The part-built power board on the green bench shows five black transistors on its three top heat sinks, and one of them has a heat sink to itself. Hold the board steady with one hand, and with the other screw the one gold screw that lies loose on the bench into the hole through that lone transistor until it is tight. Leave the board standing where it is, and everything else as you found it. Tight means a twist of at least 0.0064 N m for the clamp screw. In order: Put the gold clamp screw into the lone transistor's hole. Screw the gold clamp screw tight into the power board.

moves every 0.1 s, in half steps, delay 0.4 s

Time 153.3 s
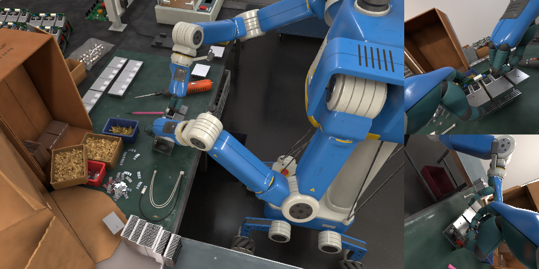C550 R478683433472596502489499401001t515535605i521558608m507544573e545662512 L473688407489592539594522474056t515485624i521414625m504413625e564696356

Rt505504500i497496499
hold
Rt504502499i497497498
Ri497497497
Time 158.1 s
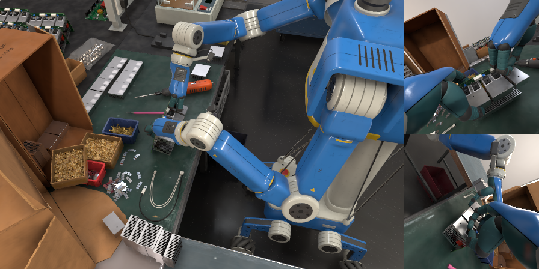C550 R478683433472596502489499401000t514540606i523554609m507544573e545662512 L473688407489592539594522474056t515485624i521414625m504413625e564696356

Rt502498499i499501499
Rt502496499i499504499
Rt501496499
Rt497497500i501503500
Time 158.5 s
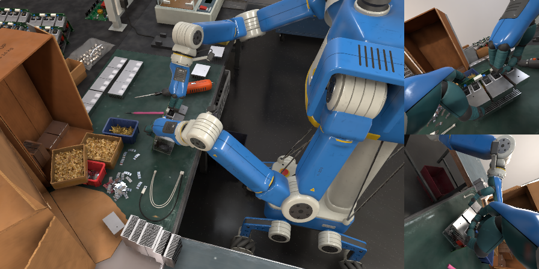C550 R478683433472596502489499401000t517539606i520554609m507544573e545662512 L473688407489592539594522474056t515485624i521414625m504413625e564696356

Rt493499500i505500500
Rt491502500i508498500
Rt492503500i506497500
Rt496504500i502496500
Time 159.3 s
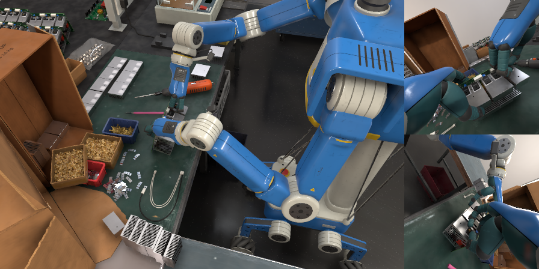C550 R478683433472596502489499401000t511537605i526556608m507544573e545662512 L473688407489592539594522474056t515485624i521414625m504413625e564696356

Rt504502499i497497498
hold
Rt504502498i497497497
Rt504503498
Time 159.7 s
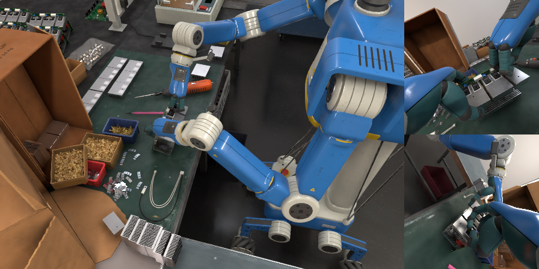C550 R478683433472596502489499401000t512541606i525552608m507544573e545662512 L473688407489592539594522474056t515485624i521414625m504413625e564696356

Rt504503498i497497498
Rt504503498
hold
Rt502499499i499500499
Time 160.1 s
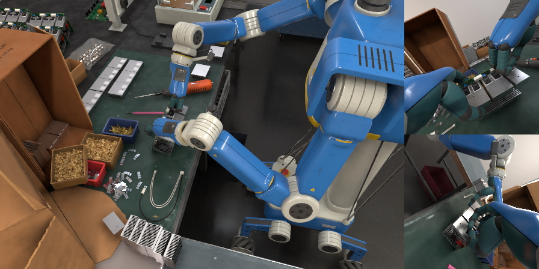C550 R478683433472596502489499401000t514540606i523554609m507544573e545662512 L473688407489591539594522474056t515485624i521414625m504413625e564696356

Rt501497499i499503499
Rt501496499i499505499
Rt499496500i501504500
Rt495498500i504501500
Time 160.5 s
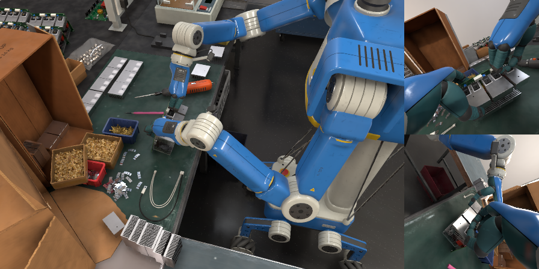C550 R478683433472596502489499401000t518539606i519554609m507544573e545662512 L473688407489591539594522474056t515485624i521414625m504413625e564696356

Rt491501500i507498500
Rt491503500i507496500
Rt495504500i504496500
Rt500505500i500495500
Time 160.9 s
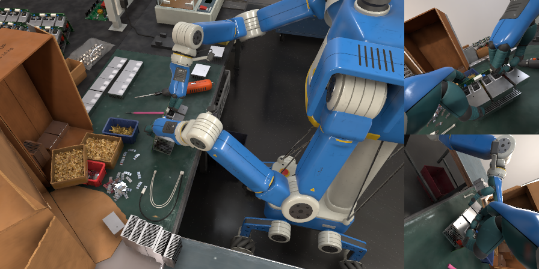C550 R478683433472596502489499401001t519535605i519558608m507544573e545662512 L473688407489592539594522474056t515485624i521414625m504413625e564696356

Rt504506500i497494499
Rt505506499i496494498
Rt504503500i497497499
Rt504502499i497497498
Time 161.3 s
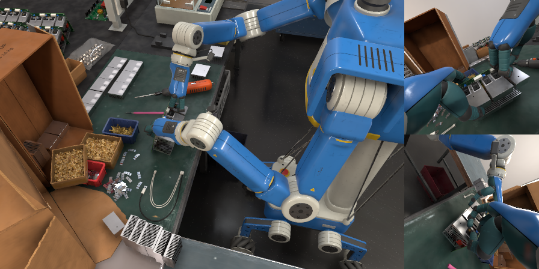C550 R478683433472596502489499401000t509537605i527555608m507544573e545662512 L473688407489592539594522474056t515485624i521414625m504413625e564696356

hold
Rt504502498i497497497
Rt504502497i497497497
Rt505503497i497497497
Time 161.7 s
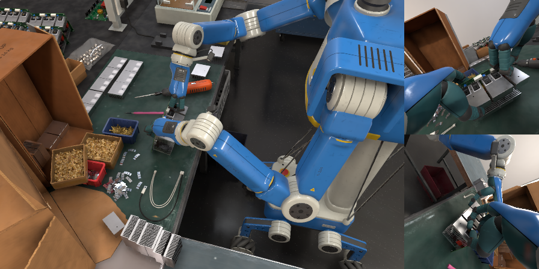C550 R478683433472596502489499401000t512541606i525552609m507544573e545662512 L473688407489592539594522474056t515485624i521414625m504413625e564696356

Rt504503498
Rt504503498i499496498 Lt502465490m500514497
hold
Rt502502498i500497498
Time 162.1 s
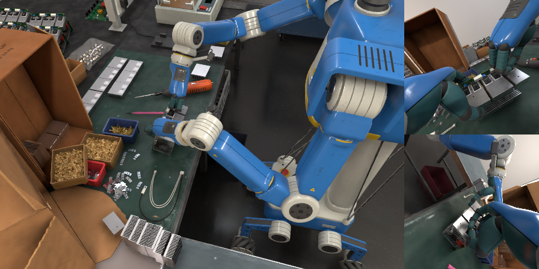C550 R478683433472596502489499401000t515539606i522554609m507544573e545662512 L473688407489591539594522474056t515485624i521414625m504413625e564696356

Rt501498499i500501499
Rt501496500i499504500
hold
Rt500497500i500503500
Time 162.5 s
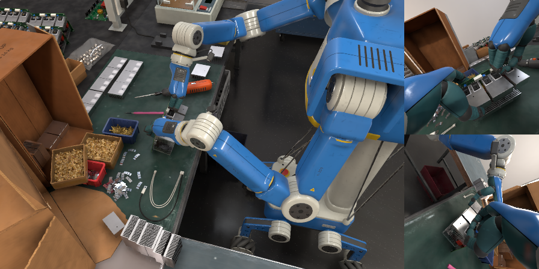C550 R478683433472596502489499401000t518539606i519554609m507544573e545662512 L473688407489592539594522474056t516485624i521414625m504413625e564696356

Rt499499500
Rt498499500i501501500
Rt501500500
Rt500500501i499500500
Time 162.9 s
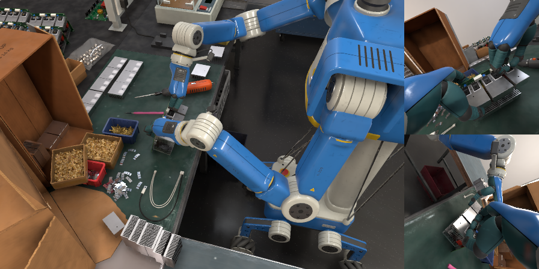C550 R478683433472596502489499401000t520536605i518557608m507544573e545662512 L473688407490592539594522474056t516485624i521414625m504413625e564696356

Rt499500501i499501500m500500501
hold
Rt499499501
R502496500t500499500
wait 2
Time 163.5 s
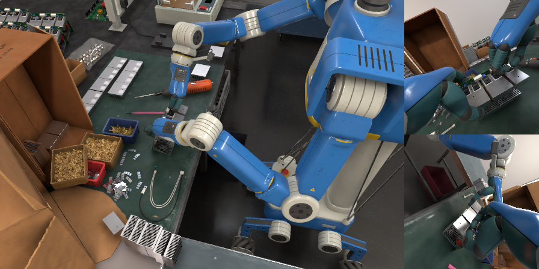C550 R478683433472596502489499401002t518535606i518559608m507544574e545662512 L473688407490592539594522474056t516485624i521414625m504413625e564696356

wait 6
R500500500t500501500i500498499
Rt500503499i501496498m500500499
Rt500501499i500498499m499500500
Rt500503499i500497499m500500499
Rt500500501i500502501m500500501
Ri500502501
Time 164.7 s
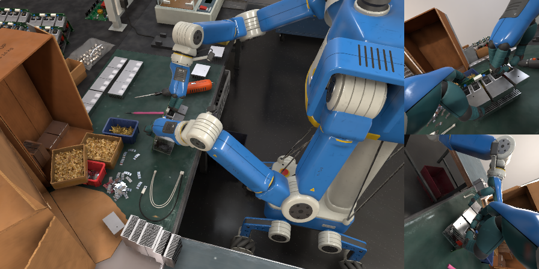C550 R478683433472596502489499401002t518534606i518559608m507544574e545662512 L473688407490592539594522474056t516485624i521414625m504413625e564696356

Rt499503501i500496501
Rt500504500i500496500
Rt500504500i501495500
Rt500504500i500496500
Rt500500499i500499499
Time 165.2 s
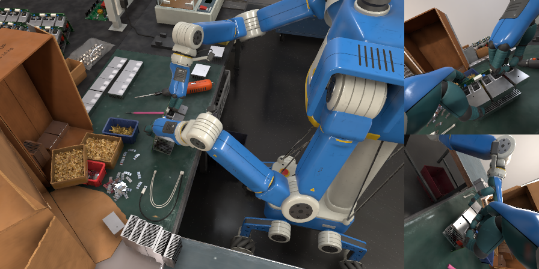C550 R478683433472596502489499401000t518536606i519558608m506544574e545662512 L473688407490592539594522474056t516485624i521414625m504413625e564696356

R500500502500502500500t500502498i500497498m500500498
Rm500500497
Rt501503498m500500497
Rm500500497
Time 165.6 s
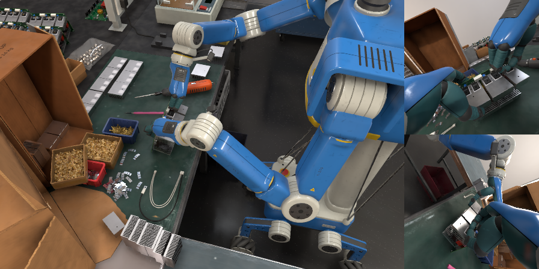C550 R478683433472596502489499401000t517539607i519554609m506544574e545662512 L473688407490592539594522474056t516485624i521414625m504413625e564696356

Rm500500497
Rm500500497
hold
Rm500500498 Lt501465490
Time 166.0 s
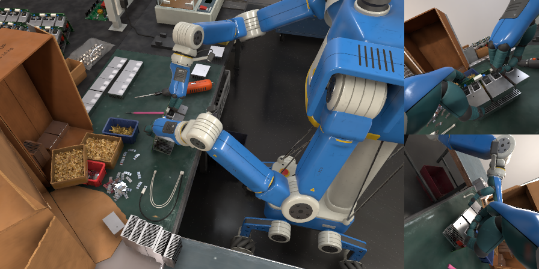C550 R478683433472596502488499401000t518539606i519554608m506544571e545662512 L473688407490592539594522474056t516485624i521414625m504413625e564696356

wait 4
Rt500500499i500500499m500500501
Rt500496500i500505500m500500502
Rt499496500i501505500m500500503
Rt496497500i504503500m500500503
Rt493500500i506499500m500500503
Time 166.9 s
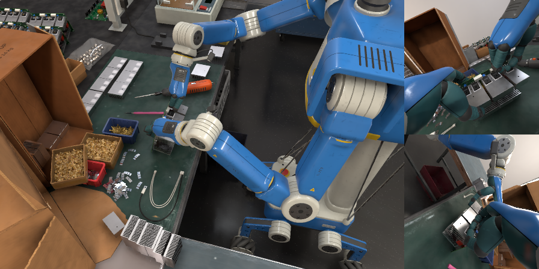C550 R478683433472596502488499401000t518539606i519554608m507544567e545662512 L473688407490591539594522474056t516485624i521414625m504413625e564696356

Rt493503500i507497500
Rt495504500i504496500m500500502
Rt499504500i500496500
Rt503505500i497495499
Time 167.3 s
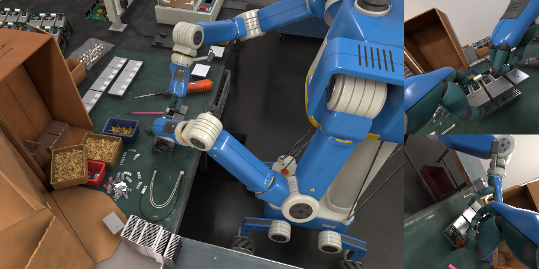C550 R478683433472596502488499401001t515535606i522558608m507544570e545662512 L473688407490592539594522474056t516485624i521414625m504413625e564696356

Rt505506499i496494498
Rt505504499i497496499m500500501
Rt504503499
Ri497497498
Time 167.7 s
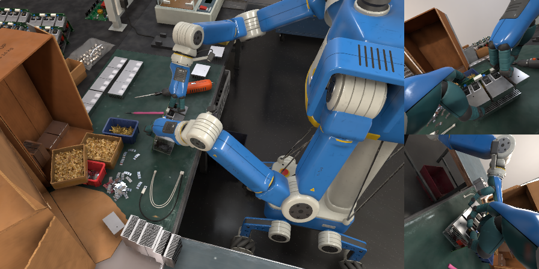C550 R478683433472596502488499401000t510540606i525553608m507544573e545662512 L473688407490592539594522474056t516485624i521414625m504413625e564696356

Rt504503498
Ri497496497
Rt505503497i498496497
Ri498496497m500501501
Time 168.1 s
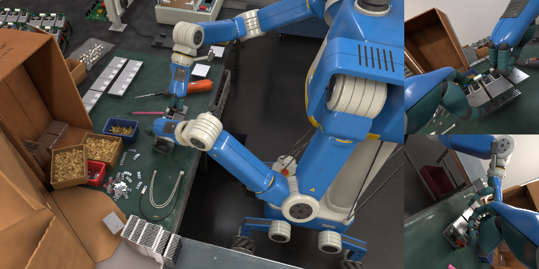C550 R478683433472596502488499401000t513540607i524554609m507544573e545662512 L473688407490592539594522474056t516485624i521414625m504413625e564696356

Rt504504498
Rt504504498i500496498
Rt502499499i500501499
Rt502496499i500504499
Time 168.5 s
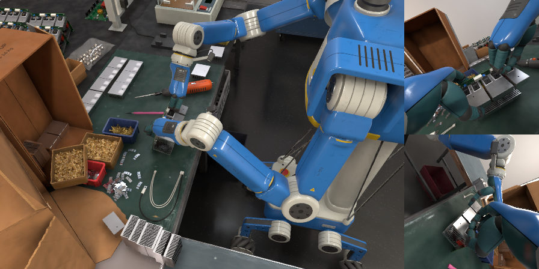C550 R478683433472596502488499401000t516539607i520554609m507544574e545662512 L473688407490592539594522474056t516485624i521414625m504413625e564696356

hold
Rt498497500i501503500
Rt493499500i504501500
Rt490502500i507498500
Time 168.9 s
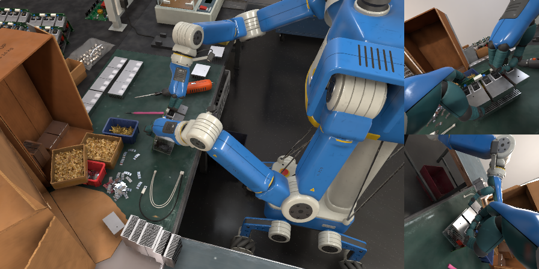C550 R478683433472596502488499401000t519539606i519555608m507545574e545662512 L473688407490592539594522474056t516485624i521414625m504413625e564696356

Rt492503500i507496500
Rt497504500i503496500
Rt502505499i499495499
Rt505506499i496494499
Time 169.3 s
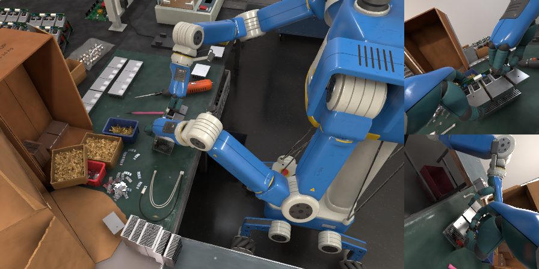C550 R478683433472596502488499401001t515535606i522558608m507545575e545662512 L473688407490592539594522474056t516485624i521414625m504413625e564696356

hold
Rt503503500i497497499
Rt503503499
Rt504503498
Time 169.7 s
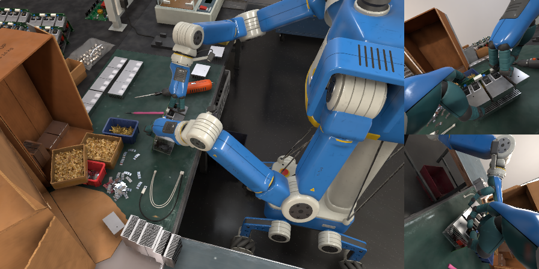C550 R478683433472596502488499401000t512541606i525552608m507545575e545662512 L473688407490592539594522474056t516485624i521414625m504413625e564696356

Ri498497498
Rt504503498i497497498
Rt504503498
hold
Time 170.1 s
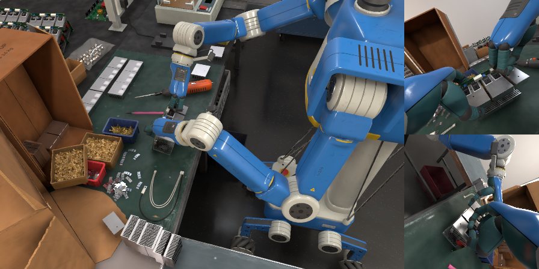C550 R478683433472596502488499401000t513540607i523553609m507545575e545662512 L473688407490592539594522474056t515485624i521414625m504413625e564696356

Rt504504498
Rt502500499i499500499
Rt501497499i499503499
Rt501495499i499505499
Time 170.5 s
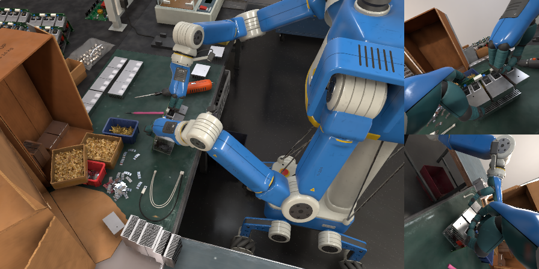C550 R478683433472596502488499401000t517539607i520554609m507545575e545662512 L473688407490592539594522474056t516485624i521414625m504413625e564696356

Rt499496500i500504500
Rt495498500i503502500
Rt492501500i507499500
Rt491503500i508496500
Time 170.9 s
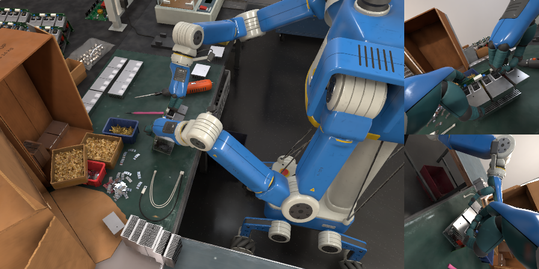C550 R478683433472596502488499401000t519538606i519556608m507545575e545662512 L473688407490592539594522474056t516485624i521414625m504413625e564696356

Rt495504500i505496500
Rt500505500i500495500
Rt503506499i496494499
Rt505506499i496494498
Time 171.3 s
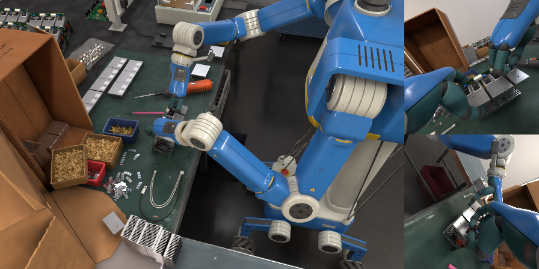C550 R478683433472596502488499401000t512536606i525557608m507545575e545662512 L473688407490592539594522474056t516485624i521414625m504413625e564696356

Rt504503500i497497499
hold
Rt504502499i497497498
Rt504503498
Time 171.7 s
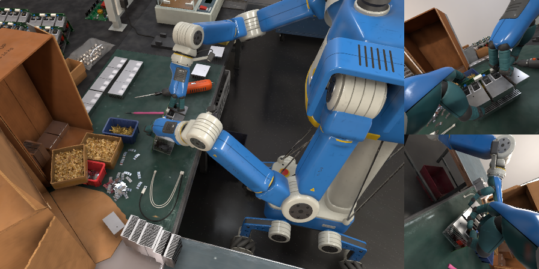C550 R478683433472596502488499401000t511541606i525552608m507545575e545662512 L473688407490592539594522474056t516485624i521414625m504413625e564696356

Rt504503498i497497497 Lt500465490m501514498
Rt504503498
Rt504503498i498496497
Rt504503498
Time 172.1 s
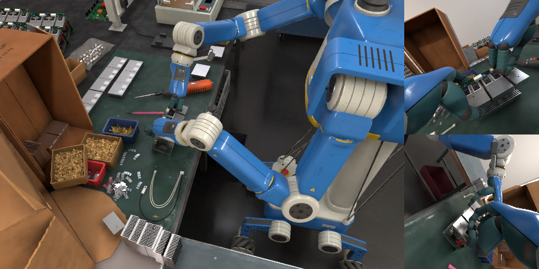C550 R478683433472596502488499401000t514540607i523554609m507545575e545662512 L473688407490592539594522474056t516485624i521414625m504413625e564696356

hold
Rt502498499i500501499
Rt502495499i500504499
Rt501495500
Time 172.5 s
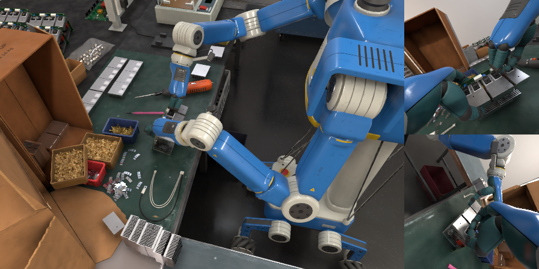C550 R478683433472596502488499401000t517540607i519555609m507545575e545662512 L473688407490592539594522474056t515485624i521414625m504413625e564696356

Rt497497500i502503500
Rt493500500i506500500
Rt491503500i508497500
Rt493504500i505496500
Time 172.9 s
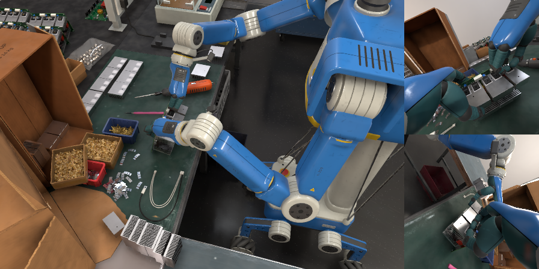C550 R478683433473596502488499401000t519537606i519557608m507545575e545662512 L473688407490592539594522474056t515485624i521414625m504413625e564696356

Rt497504500i501496500
Rt502505499i497495499
Rt505506499i496494498
Rt505504500i497496499
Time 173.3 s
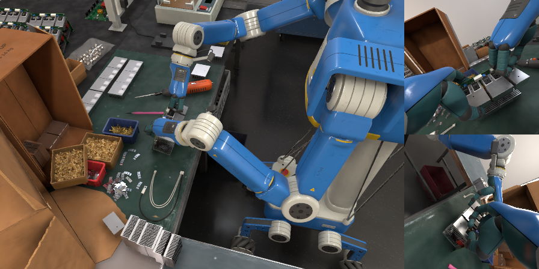C550 R478683433472596502488499401000t511537606i526557608m507545575e545662512 L473688407490592539594522474056t515485624i521414625m504413625e564696356

hold
Rt504502499i498497498
Rt505502498i498497497
Ri497497497
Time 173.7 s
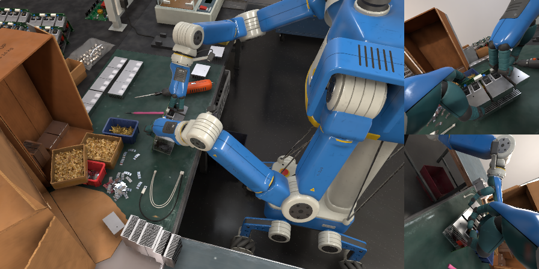C550 R478683433472596502488499401000t511541606i524553608m507545575e545662512 L473688407490592539594522474056t515485624i521414625m504413625e564696356

Rt504503498
Rt504503498i497496498
hold
Rt504504498i500496498
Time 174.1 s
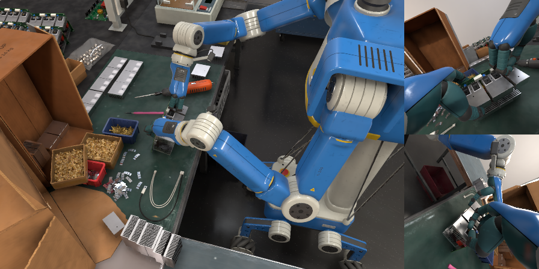C550 R478683433473596502488499401000t515540607i522554609m507545575e545663512 L473688407490592539594522474056t515485624i521414625m504413625e564696356

Rt502499500i500501500
Rt502496500i500503500
Rt501495499i499505499
Rt498496500i500504500
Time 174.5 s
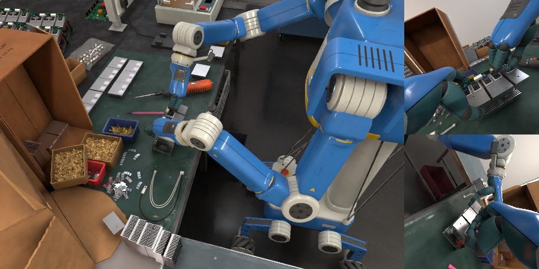C550 R478683433472596502488499401000t518539607i519554609m507545575e545662512 L473688407489591539594522474056t515485624i521414625m504413625e564696356

Rt494499500i504501500
Rt491502500i507498500
Rt491504500i507496500
Rt496504500i504496500
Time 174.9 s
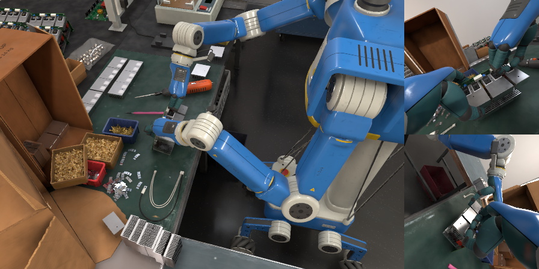C550 R478683433472596502488499401001t519535606i518558608m507545575e545662512 L473688407489591539594522474056t515485624i521414625m504413625e564696356

Rt501505499i500495499
Rt504506499i496494499
Rt505506499i496495499
Rt504503500
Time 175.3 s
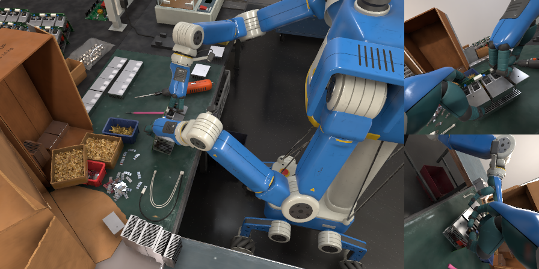C550 R478683433472596502488499401000t509537606i526556608m507545575e545662512 L473688407489591539594522474056t515485624i521414625m504413625e564696356

Ri498497498
Rt505502498
Ri497497497
Rt506502497
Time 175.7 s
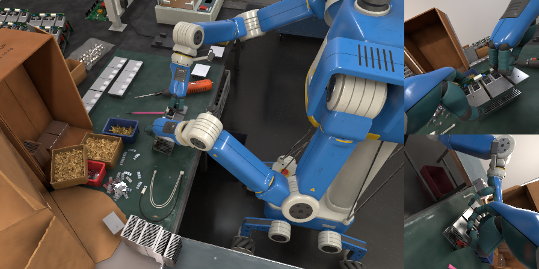C550 R478683433472596502488499401000t511541607i524552609m507545575e545662512 L473688407489591539594522474056t515485624i521414625m504413625e564696356

Rt505503498i497497498
Rt505504498
hold
hold
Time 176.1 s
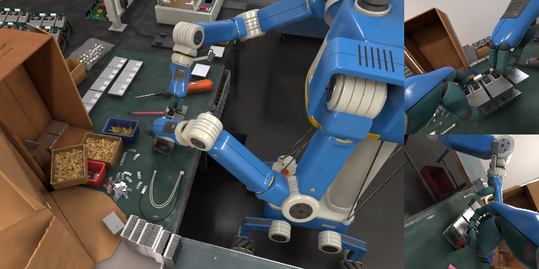C550 R478683433473596502488499401000t514540607i522553609m507545575e545662512 L473688407489591539594522474056t515485624i521414625m504413625e564696356

Rt501502498i500499498
Rt502498499i500503499
Rt502496499i500505499
Rt501496500
Rt499497500
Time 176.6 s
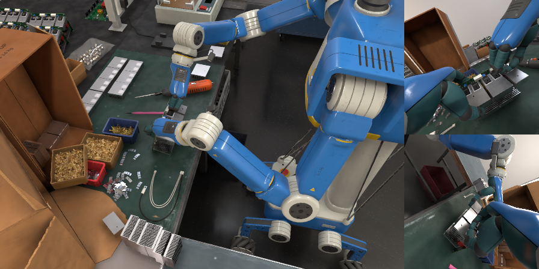C550 R479683433473596502488499401000t518539607i519554609m507545575e545663512 L473688407489591539594522474056t516485624i521414625m504413625e564696356

hold
Rt498500500
Rt501500500
Rt500500501m500499500
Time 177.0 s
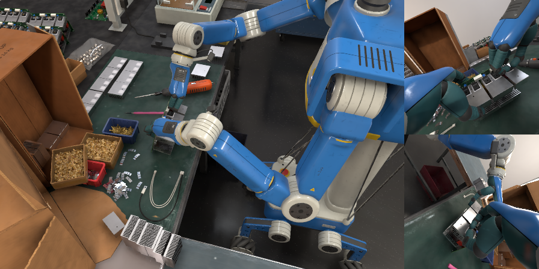C550 R478683433472596502488499401001t520536606i519558608m507545575e545662512 L473688407489591539594522474056t516485624i521414625m504413625e564696356

Rt499500500
hold
R500498500500498500500t499500500
R498498500500496500500
R498498502
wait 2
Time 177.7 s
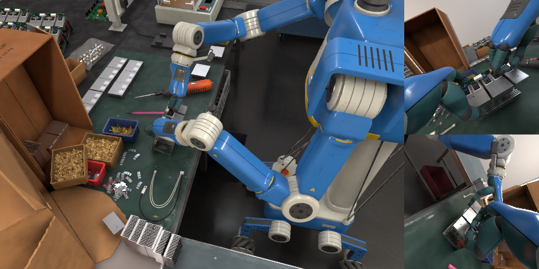C550 R478683433472596502488499401002t518535606i519559608m507544575e545662512 L473688407489591539594522474056t516485624i521414625m504413625e564696356

hold
Rt500505500i500495500
hold
Ri500495500
Ri501495500
Rt500502500i500500499
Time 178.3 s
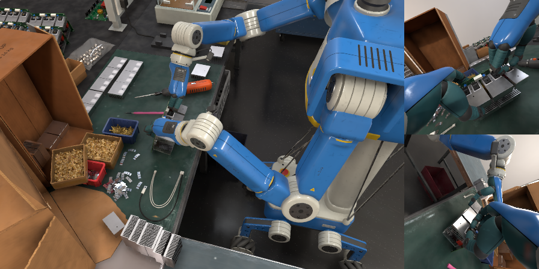C550 R478683434472596502490499401002t518534606i519559608m507544575e544662512 L473688407489591539594522474056t516485624i521414625m504413625e564696356

Rt500499499i500499499
Rt500501498i500497498m500500497
Ri501496498
Rm500500497
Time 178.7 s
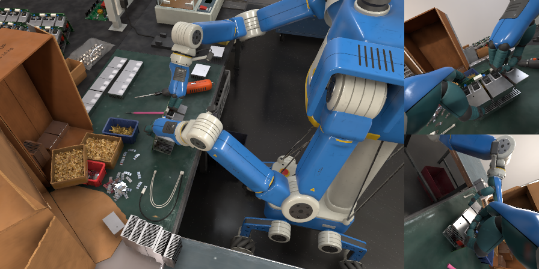C550 R478683433472596502490499401000t518539607i519554609m507544574e544662512 L473688407489591539594522474056t516485624i521414625m504413625e564696356

Rm500500497
Rm500500497
Rm500500497
Rm500500497
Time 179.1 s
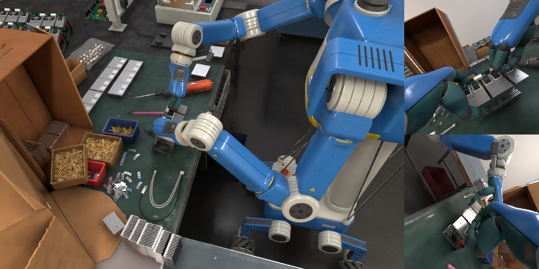C550 R478683433472596502490499401000t517539605i519554608m507544572e544662512 L473688407489591539594522474056t516485624i521414625m504413625e564696356

hold
hold
hold
hold
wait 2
